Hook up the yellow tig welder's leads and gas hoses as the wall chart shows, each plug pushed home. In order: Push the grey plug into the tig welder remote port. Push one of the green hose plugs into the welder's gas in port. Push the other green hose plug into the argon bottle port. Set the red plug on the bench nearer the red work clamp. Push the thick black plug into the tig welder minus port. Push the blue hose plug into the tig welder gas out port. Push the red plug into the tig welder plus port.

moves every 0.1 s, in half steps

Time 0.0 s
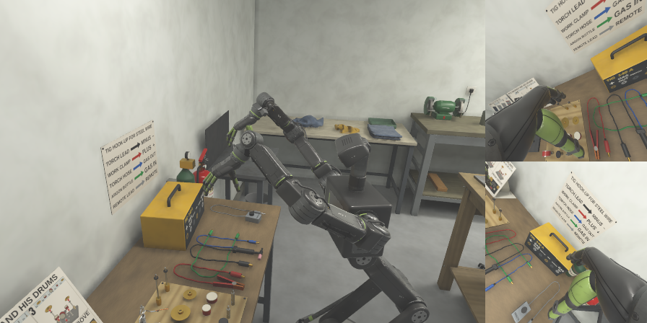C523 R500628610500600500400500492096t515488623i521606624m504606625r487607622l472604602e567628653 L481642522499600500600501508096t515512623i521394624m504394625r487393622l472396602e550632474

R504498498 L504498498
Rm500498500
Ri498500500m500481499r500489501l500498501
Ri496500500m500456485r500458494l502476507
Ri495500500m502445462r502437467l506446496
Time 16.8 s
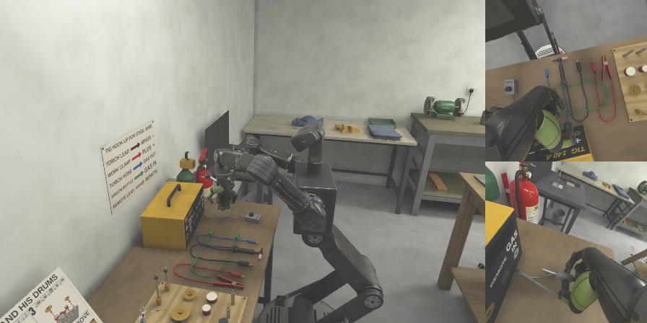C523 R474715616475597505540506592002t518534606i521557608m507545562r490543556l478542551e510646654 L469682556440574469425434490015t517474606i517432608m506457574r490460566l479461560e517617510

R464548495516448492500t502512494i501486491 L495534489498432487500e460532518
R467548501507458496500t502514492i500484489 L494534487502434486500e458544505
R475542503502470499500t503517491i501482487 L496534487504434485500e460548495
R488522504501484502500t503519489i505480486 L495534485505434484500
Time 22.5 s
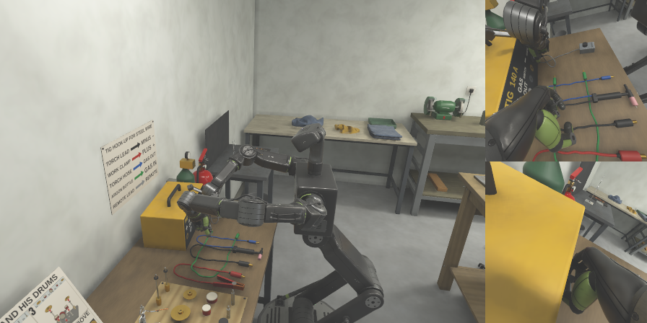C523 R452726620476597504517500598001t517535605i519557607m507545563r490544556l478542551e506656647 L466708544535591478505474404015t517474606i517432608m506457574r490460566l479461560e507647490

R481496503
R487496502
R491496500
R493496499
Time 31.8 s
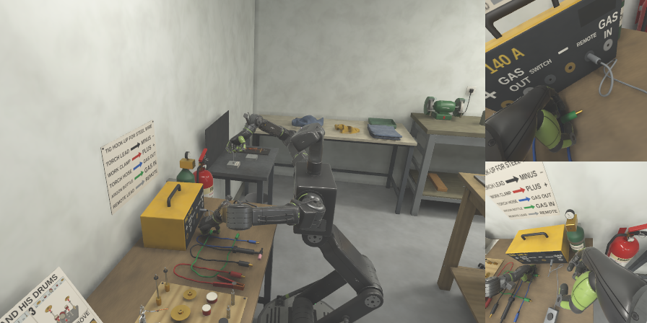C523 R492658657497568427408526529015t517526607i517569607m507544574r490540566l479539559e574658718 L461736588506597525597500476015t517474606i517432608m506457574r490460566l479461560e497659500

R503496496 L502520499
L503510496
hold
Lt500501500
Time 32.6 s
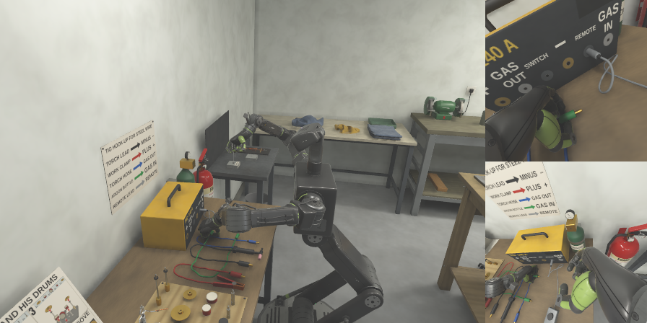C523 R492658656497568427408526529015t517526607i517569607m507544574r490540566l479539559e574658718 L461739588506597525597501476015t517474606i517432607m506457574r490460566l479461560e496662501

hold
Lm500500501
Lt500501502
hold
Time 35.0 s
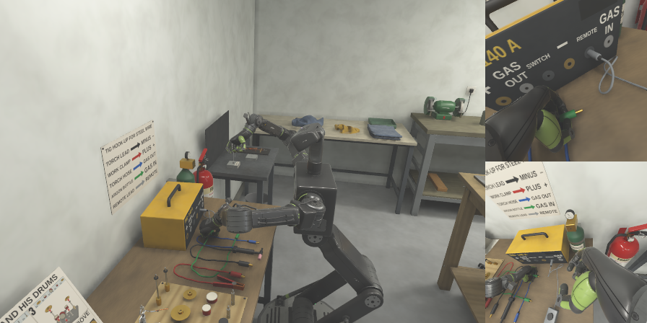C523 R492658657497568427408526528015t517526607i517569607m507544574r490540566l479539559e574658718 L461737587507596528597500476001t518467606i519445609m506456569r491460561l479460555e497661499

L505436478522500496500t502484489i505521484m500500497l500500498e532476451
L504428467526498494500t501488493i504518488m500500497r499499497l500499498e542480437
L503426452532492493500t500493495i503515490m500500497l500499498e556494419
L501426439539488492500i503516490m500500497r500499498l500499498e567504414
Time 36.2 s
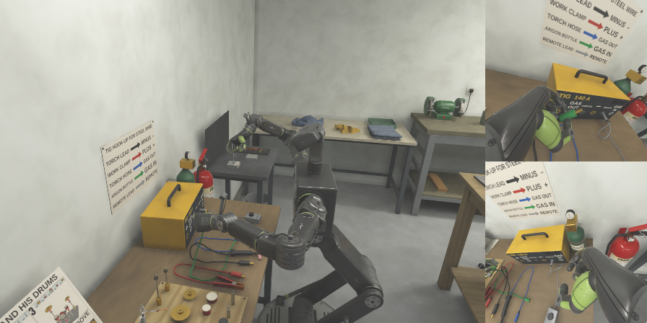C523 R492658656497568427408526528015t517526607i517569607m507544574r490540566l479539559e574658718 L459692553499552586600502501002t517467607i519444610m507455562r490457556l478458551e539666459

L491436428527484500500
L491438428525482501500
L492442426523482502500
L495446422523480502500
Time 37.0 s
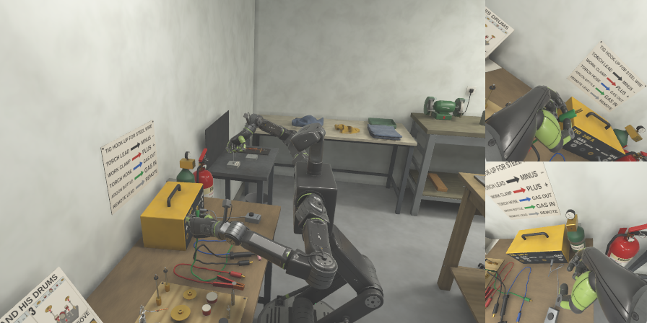C523 R492657656497568427408526529015t517526607i517569607m507544574r490540566l479539559e574658718 L456669519471521594596501529002t517467607i519444610m507455562r490457556l478458551e561678453

L502466414516478505500t502486491i505522483
L501472421513480503500t502484490i505523481
L502476437511484504500t502481488i506525479
L502482454508488503500t502479487i507526477
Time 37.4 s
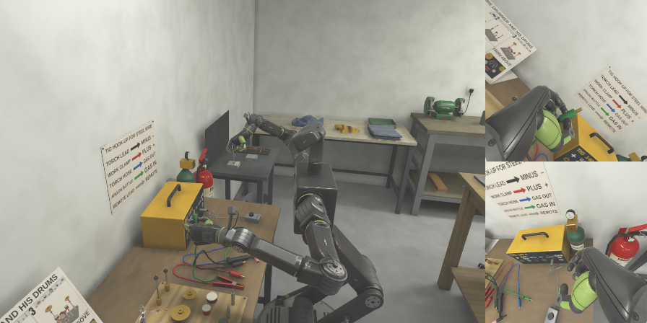C523 R492657656497568427408526529015t517526607i517569607m507544574r490540566l479539559e574658718 L455663502457510590590500543002t518467606i519445609m507455562r490457556l478458551e568683453

L500490478
hold
hold
hold
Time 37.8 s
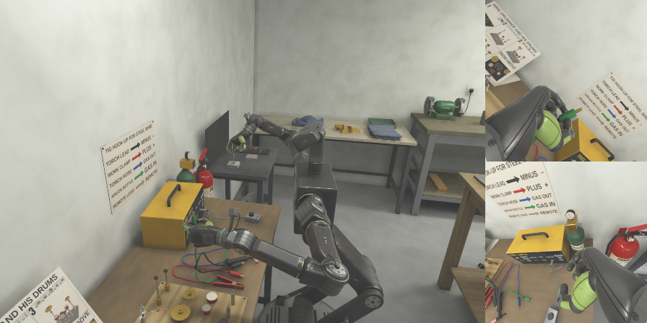C523 R492657656497568427408526529015t517526607i517569607m507544574r490540566l479539559e574658718 L455662499455508589589500545002t518466606i518444609m507455562r490457556l478458551e569684453

hold
hold
L500498504
hold
hold
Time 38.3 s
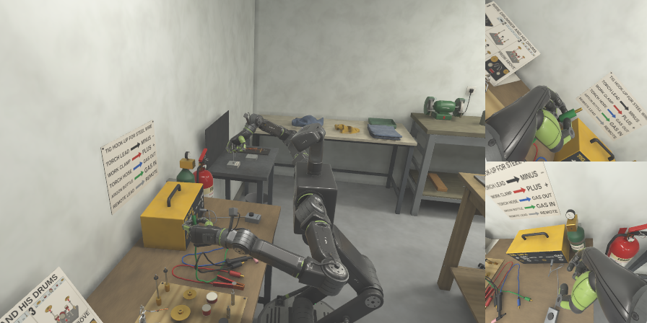C523 R492657656497568427408526529015t517526607i517569607m507544574r490540566l479539559e574658718 L455662500455508589589500545002t518466606i518444609m507455562r490457556l478458551e569684453

hold
hold
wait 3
L494482492500496500500
L487464487500492500500
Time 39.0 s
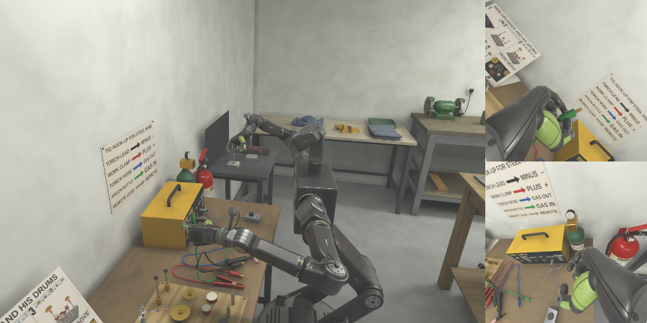C523 R492657656497568427408526529015t517526607i517569607m507544574r490540566l479539559e574658718 L454659498454508588588500547002t518466606i518444609m507455562r490457556l478458551e569683453

L483458484500492500500
L483458484501492502500
L484458481501490502500
L485456483501490502500
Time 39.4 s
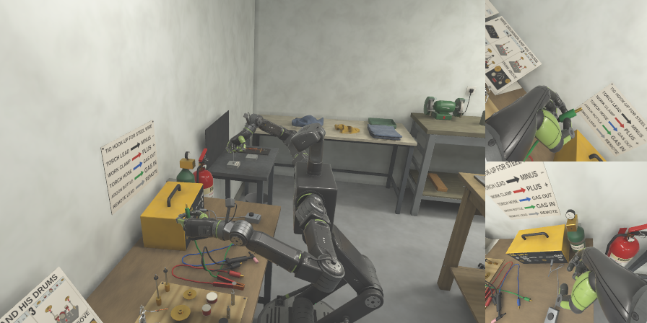C523 R492657656497568427408526529015t517526607i517569607m507544574r490540566l479539559e574658718 L450651495448507585585500552002t518466606i518444609m507455562r490457556l478458551e565680453

L485456483500490500500
L483458484500492500500
L483458484501492502500
L485456483501490502500
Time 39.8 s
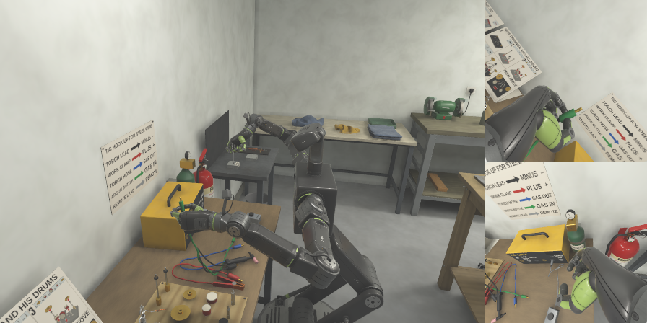C523 R492657656497568427408526529015t517526607i517569607m507544574r490540566l479539559e574658718 L446642491443506582582500558002t518466606i518444609m507455562r490457556l478458551e561676453

L485456483500490500500
L483456484500492500500
L485458483501492502500
L487462487501492502500
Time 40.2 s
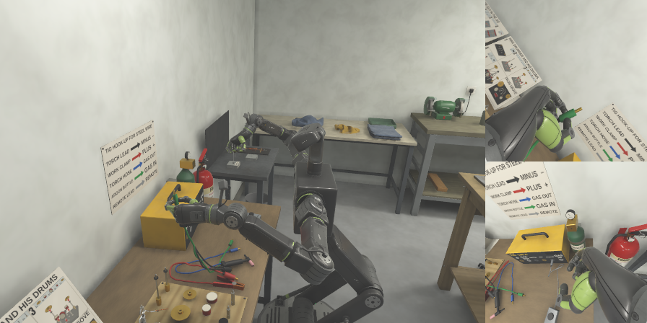C523 R492657656497568427408526529015t517526607i517569607m507544574r490540566l479539559e574658718 L443633487438505578578500563002t518466606i518444609m507455562r490457556l478458551e556673454

L492474493
L499488498500498500500
hold
hold
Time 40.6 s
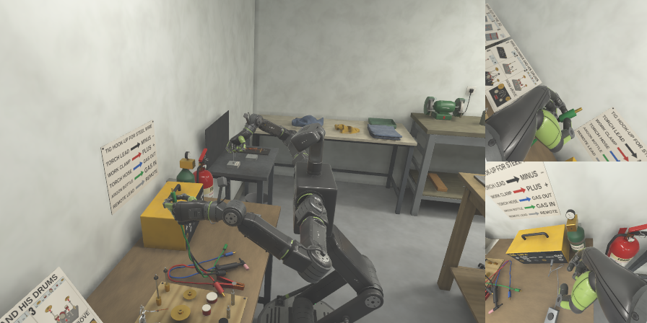C523 R492657656497568427408526529015t517526607i517569607m507544574r490540566l479539559e574658718 L442631486436505577577500564002t518466606i518444609m507455562r490457556l478458551e555672454

Lt501480488
hold
hold
hold
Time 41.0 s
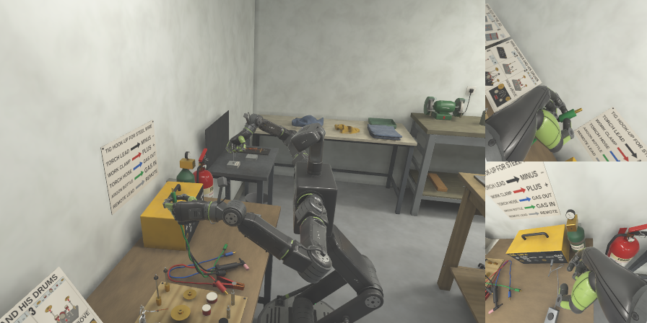C523 R492657656497568427408526529015t517526607i517569607m507544574r490540566l479539559e574658718 L442631486436505577577500564002t517466606i518444609m507455562r490457556l478458551e555672454

hold
hold
hold
hold
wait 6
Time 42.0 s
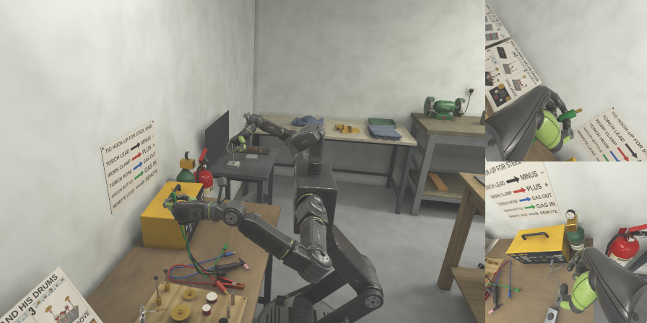C523 R492657656497568427408526529015t517526607i517569607m507544574r490540566l479539559e574658718 L442631486436505577577500564002t517466606i518444609m507455562r490457556l478458551e555672454

hold
hold
hold
hold
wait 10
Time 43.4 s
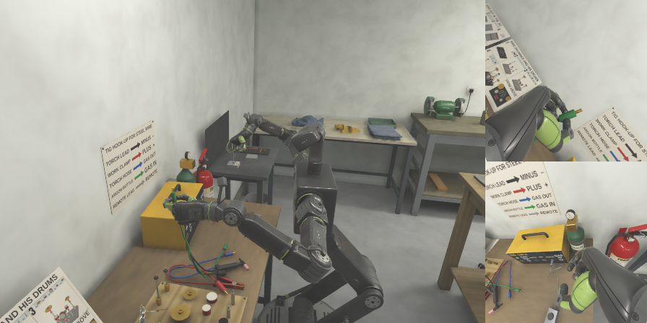C523 R492657656497568427408526529015t517526607i517569607m507544574r490540566l479539559e574658718 L442631486436505577577500564002t517466606i518444609m507455562r490457556l478458551e555672454

hold
hold
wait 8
Li507526476
hold
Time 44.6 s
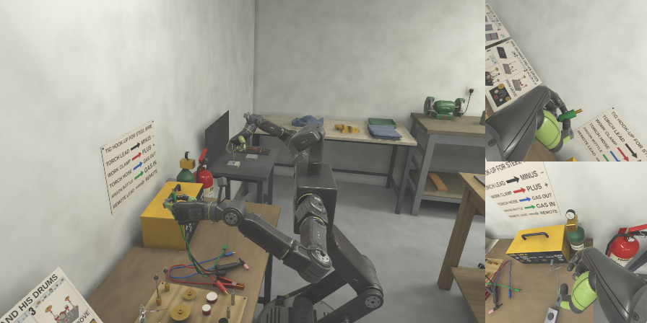C523 R492657656497568427408526529015t517526607i517569607m507544574r490540566l479539559e574658718 L442631486436505577577500564002t516466606i518444609m507455562r490457556l478458551e555672454

hold
hold
hold
hold
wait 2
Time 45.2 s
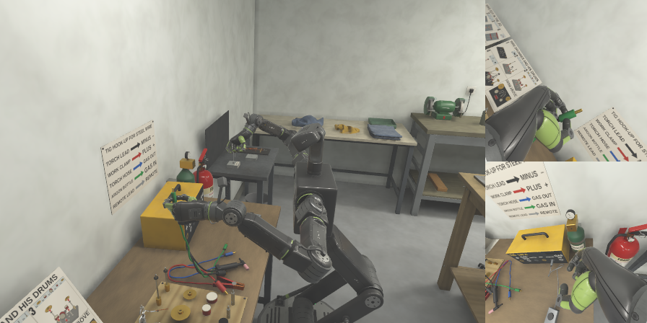C523 R492657656497568427408526529015t517526607i517569607m507544574r490540566l479539559e574658718 L442631486436505577577500564002t516466606i518444609m507455562r490457556l478458551e555672454

hold
hold
hold
hold
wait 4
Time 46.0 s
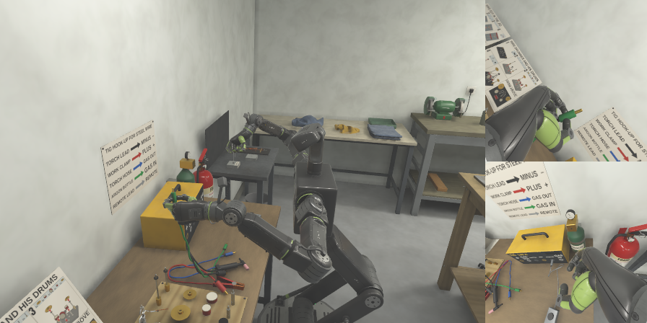C523 R492657656497568427408526529015t517526607i517569607m507544574r490540566l479539559e574658718 L442631486436505577577500564002t516466606i519445609m507455562r490457556l478458551e555672454

hold
hold
hold
hold
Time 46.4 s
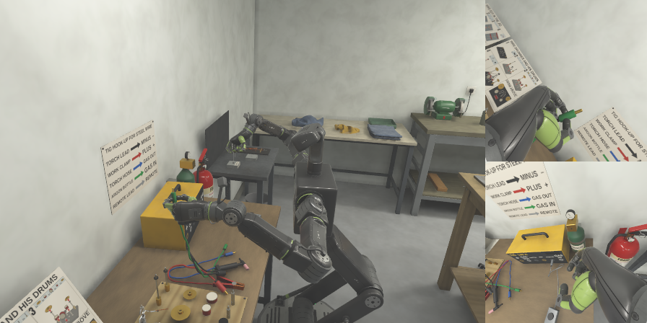C523 R492657656497568427408526529015t517526607i517569607m507544574r490540566l479539559e574658718 L442631486436505577577500564002t516466606i519445609m507455562r490457556l478458551e555672454

hold
hold
hold
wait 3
Rt500499501i500501502m500500501
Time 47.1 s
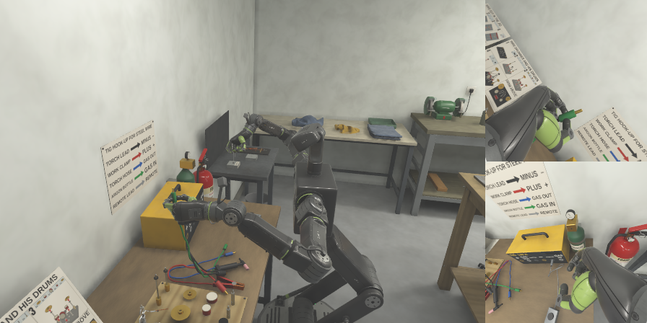C523 R492657656497568427408526529015t517526607i517569607m507544574r490540566l479539559e574658718 L442631486436505577577500564002t516466606i519445609m507455562r490457556l478458551e555672454

Rt501495507i499507510m499500510r500500504l500500501
Rt501482516i500521517m498511532r499501523l501497511
Rt501471516i501528515m498540547r497523549l499508536
Rt499470509i504527506m498553539r496554551l494538547
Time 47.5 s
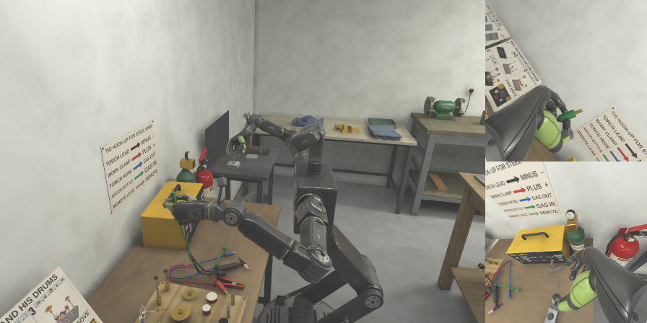C523 R492657656497568427408526529063t518503624i517595626m504566617r489548605l480539585e574658718 L442631486436505577577500564002t516466606i519445609m507455562r490457556l478458551e555672454

Rt498479501i502513500m499546518r498566530l491566530
Rt497490499i503506499m500529503r500543507l494556507
Ri502503499r501519498l498531493
Rr500506499
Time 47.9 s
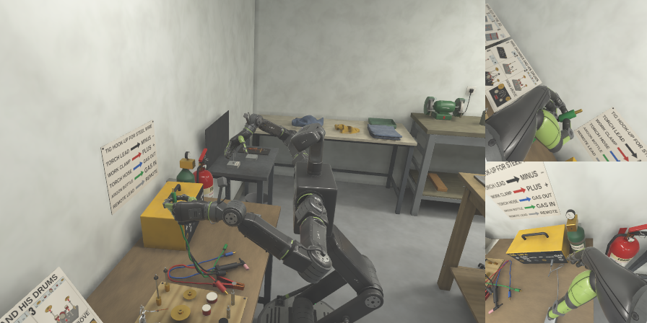C523 R492657656497568427408526529096t515488623i521604625m504605626r488605622l472603603e574658718 L442631486436505577577500564002t516466606i519445609m507455562r490457556l478458551e555672454

Rl500503498 L501496502t504480488
Rm500501500 L500496504 B500500501
L498498510 B500501502
L495498513498502501500 B500501505
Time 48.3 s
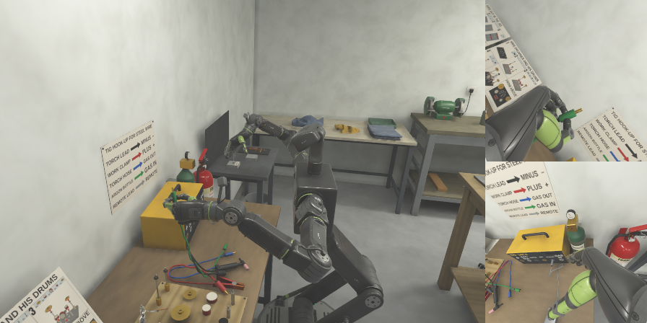C523 R492657655497568427408526528096t515488623i521604625m504606626r487607622l472601604e573658718 L442631486436505577577500564002t517467607i519445608m507455562r490457556l478458551e555671454

L494498519500504500500 B501502507
L491498522500504500500 B501503509
L487498529500504500500 B501504510
L486498531500504500500 B501504512
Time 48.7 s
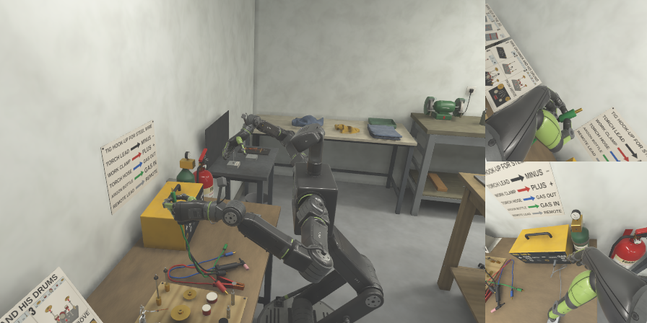C523 R489657652499568427407526526096t515488623i521604625m504606626r487607622l472601604e570658716 L442631486436505577577500564002t517467607i519445608m507455562r490457556l478458551e555670452

L485496538500506500500 B501504514
L484496544498506501500 B501505516
L483496546500508500500 B501505517
L481498547500508500500e475480508 B501506519
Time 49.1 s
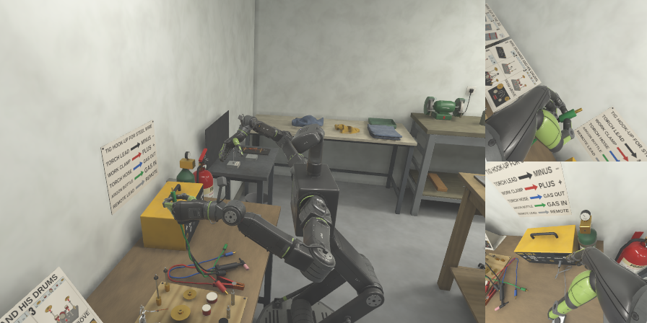C523 R485657645502568427406526521096t515488623i521604625m504606626r487607622l472601604e563658714 L442631486436505577577500564002t518467607i519445608m507455562r490457556l478458551e556667450

L478498551500508500500e475478508 B501506520
L480496554500508500500e473478509 B501507521
L476498556500508500500 B501507522
L476496561498510501500 B501507523
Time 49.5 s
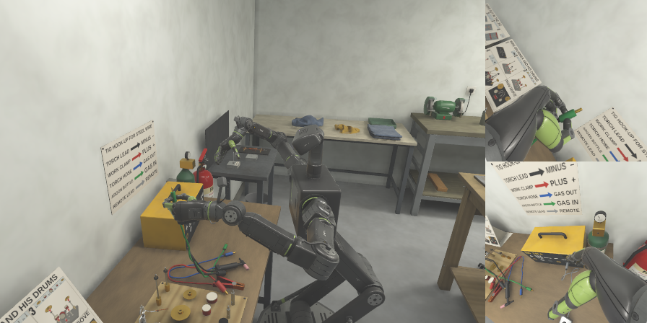C523 R481658635507568427405526515096t515488623i521604625m504606626r487607622l472601604e554658709 L442631486436505577577500564002t518467607i519445608m507455562r490457556l478458551e558663447

L476498561498510501500 B502507523
L476498563500510500500 B502508524
L473498562500508500500 B501508524
L475496562500508500500 B501508524
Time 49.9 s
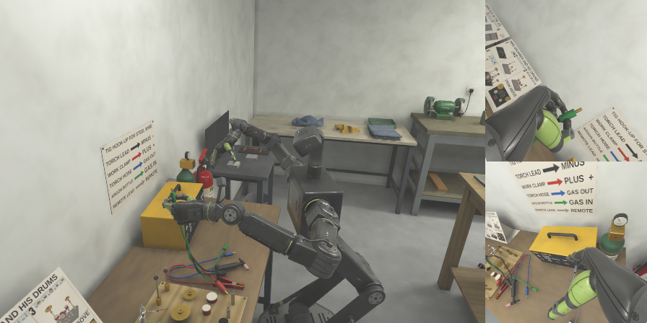C523 R476658625512568428404526508096t515488623i521604625m504606626r487607622l472601604e544658703 L441632486436505577577500564002t518467607i519445608m507455562r490457556l478458551e558659445

L477496562500510500500 B502507524
L477496562500510500500e463478516 B502507525
L475498562500510500500e463480516 B501508524
L476496561500510500500t502479487i506525478e463482516 B501508523
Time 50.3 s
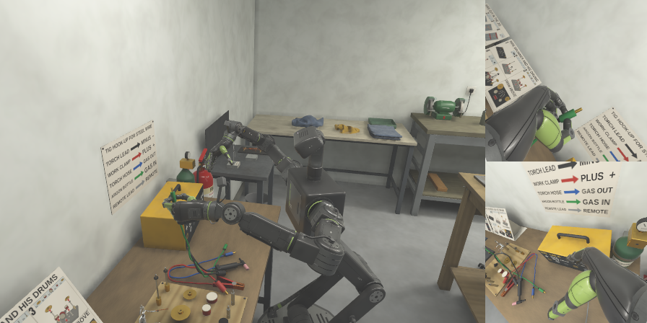C523 R473658614518568429403526501096t515488623i521604625m504606626r487607622l472601604e535658697 L441631486436505577577500564002t518467607i519445608m507455562r490457556l478458551e559655443

L479498557500508500500e463486516 B501507523
L478496555500508500500e461488517 B501507522
L478496555500508500500e463490516 B501507521
L481496552498508501500e468488516 B502506519
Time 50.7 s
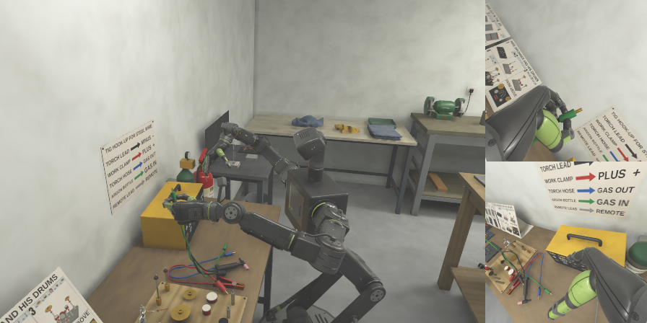C523 R470658603522568430404526495096t515488623i521604625m504606626r487607622l472601604e527658691 L442631486436505577577500564002t517467607i519445608m507455562r490457556l478458551e560652441

L483498546498506501500e470490515 B502505519
L482498545500506500500e471492514 B501505517
L484498539500506500500e473492513 B501505515
L490496534500506500500 B501505513
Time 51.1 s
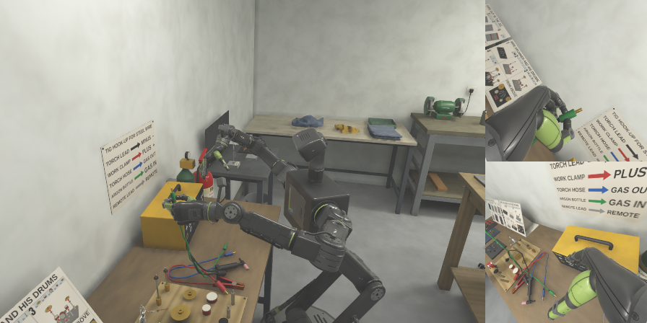C523 R469658596526568431404526490096t515488623i521604625m504606626r487607622l472601604e521658685 L441631486436505577577500564002t517467607i519445608m507455562r490457556l478458551e560651441

L490496529500504500500 B501504512
L490498525500504500500 B500503511
L493498521 B500502509
L497496517500502500500 B500502506
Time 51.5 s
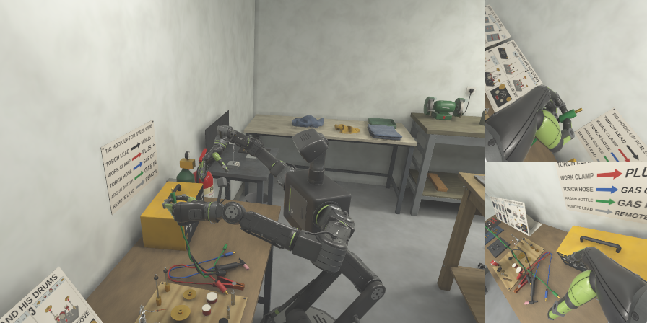C523 R468658591528568432404526487096t515488623i521604625m504606626r487607622l472601604e517658682 L442631485436505576576500565002t517467607i519445608m507455562r490457556l478458551e561650440

L499496512500502500500 B501501504
L501498506
L501498502
hold
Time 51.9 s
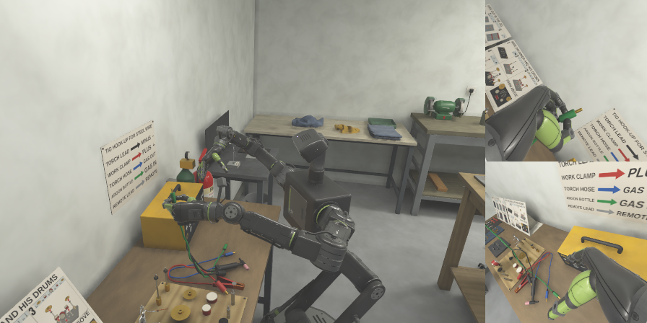C523 R468658590528568432404526487096t515488623i521604625m504606626r487607622l472601604e516658681 L441632486436505577577500564002t517467607i519445608m507455562r490457556l478458551e560650440

hold
hold
hold
hold
hold
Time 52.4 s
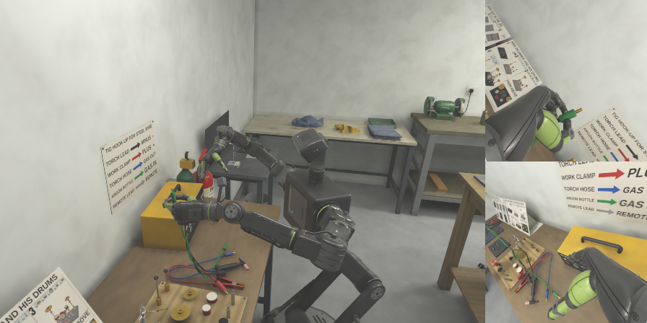C523 R468658590528568432404526487096t515488623i521604625m504606626r487607622l472601604e516658681 L442631486436505577577500564002t517467607i519445608m507455562r490457556l478458551e560650440

hold
hold
hold
hold
R514512480507512501500t500510502i500490501m500489500r500489500l500490505 Lt503479486i506525479
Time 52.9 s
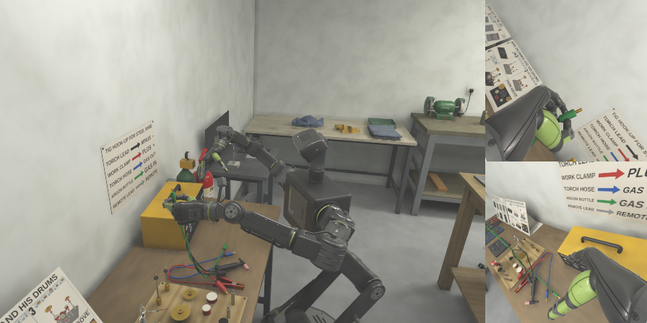C523 R468658590527568432404526488096t515488623i521604625m504606626r487607622l472601604e516658681 L442631486436505577577500564002t517467607i519445608m507455562r490457556l478458551e560650440

R530530456513524500500t500511502i500489501m500488500r500488500l500489505
R541544435520534499500t500514501i500489500m500489500r500490499l500488504
R547552423524542499500t500510499i500491499m500489499r500490499l500488501
R550556415524546499500t500509500i500490500m500488500r500489500l500490500e449416423
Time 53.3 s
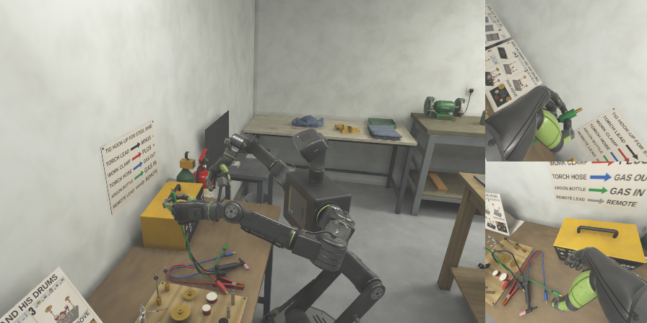C523 R476669576510578439405526518070t515504624i521588625m504590625r487591621l472583609e511650675 L442631486436505576577500564002t518467607i519445608m507455562r490457556l478458551e560650440

R549558413524546499500t500510500i500489500m500488500r500487500l500496500e445398393
R547560414525546501500t500501500i501500500m500500501r500493500l500503500
R544562413525546501500t500510500i500497500m500499500r500495500l500502500
R537566413522544500500t500502500i500496500m500495500r500496500l500498500
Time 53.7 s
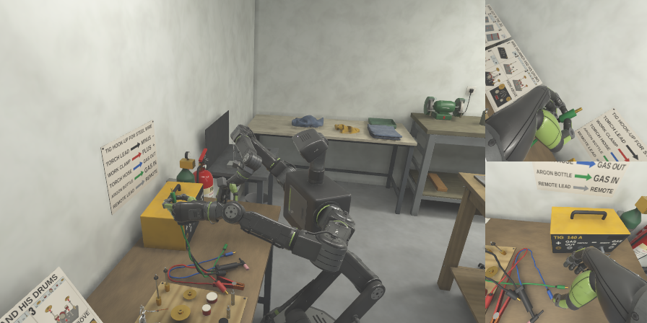C523 R484682558490588454417518553056t515512625i521582626m504584626r487581621l472583609e499629646 L442631486436505576577500564002t518467607i519445608m507455562r490457556l478458551e560650440

R528568412521542498500t500503500i500495500m500495500e473452306
R522568413520538499500t500503500i500496500m500495500e488480309
R516570414519536502500t500513498i500494499m500498499e496506321
R514572415518534500500t500503500i500499500m500498500e505530330
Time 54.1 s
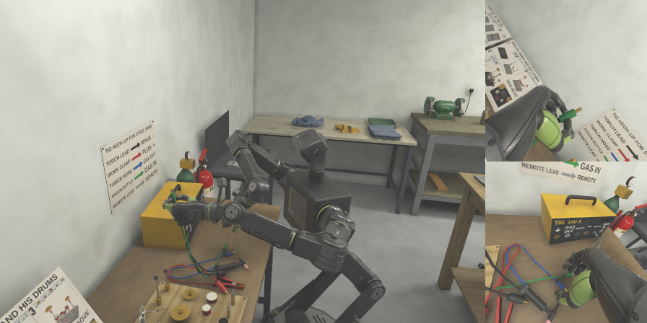C523 R487698539480594472436509576041t515520624i521575625m504578625r487578621l472580609e496624606 L442631485436505577577500564002t518467607i519445608m507455562r490457556l478458551e560650440

R512570416518532500500m500499500e502558345
R509572428516528501500e487592375
R508574445512522501500e479610408
R506566471504512500500e479598448
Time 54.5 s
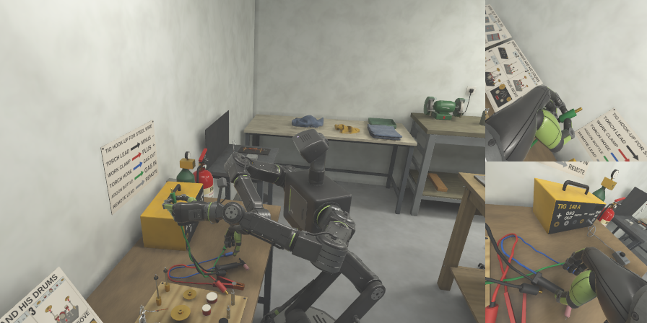C523 R489714525476596487452500587045t515517625i521577626m504577625r487578621l472580609e494641578 L442631485436505576577500564002t518467607i519445608m507455562r490457556l478458551e560650440

R503552492500504500500e481570480
R502528504e488536495 Lt501479485i506525480
Re496512497
hold
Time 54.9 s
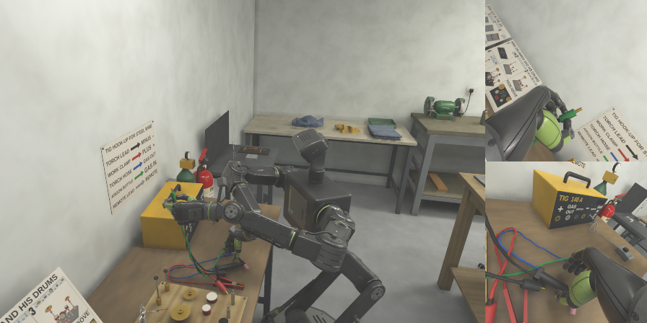C523 R489719525476596487452500588045t515517625i521577626m504577625r487578621l472580609e491650576 L442631486436505577577500564002t518467607i519445608m507455562r490457556l478458551e560649440

hold
hold
hold
R500498504
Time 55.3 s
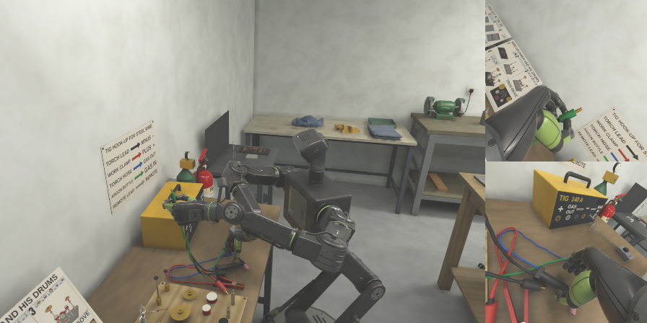C523 R489719525476596487452500588045t515517625i521577626m504577625r487578621l472580609e491650576 L442631485436505577577500564002t518467607i519445608m507455562r490457556l478458551e560650440

R498498505
R500496504
hold
hold
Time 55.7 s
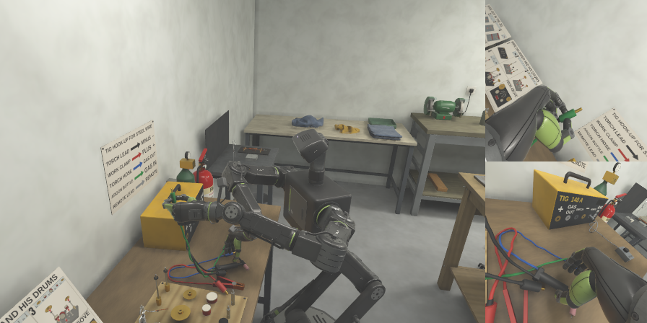C523 R489719525476596487452500588045t515517625i521577626m504577625r487578621l472580609e491650576 L442631485436505577577500564002t518467607i519445609m507455562r490457556l478458551e560650440

hold
hold
hold
hold
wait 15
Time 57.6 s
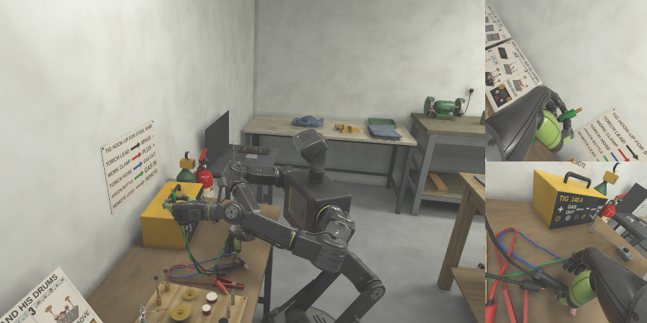C523 R489719525476596487452500588045t515517625i521577626m504577625r487578621l472580609e491650576 L442631485436505577577500564002t517466607i519445609m507455562r490457556l478458551e560650440

hold
hold
hold
hold
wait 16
